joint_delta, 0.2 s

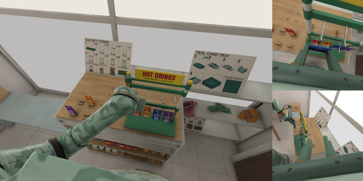R joints 43 73 -20 86 -75 92 69, 459 -384 585, 38 84 -40, 90 -22 39, 31. L joints 18 14 -44 124 44 -129 91, 401 92 305, 56 0 -83, 0 -100 0, 47. Torso joints 600. Base. Head 12 50. Camera 89 16 774, 63 13 -76, 21 -98 0

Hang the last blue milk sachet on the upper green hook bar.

R499500500500500500500500 L524509498464489551480494 B500500500
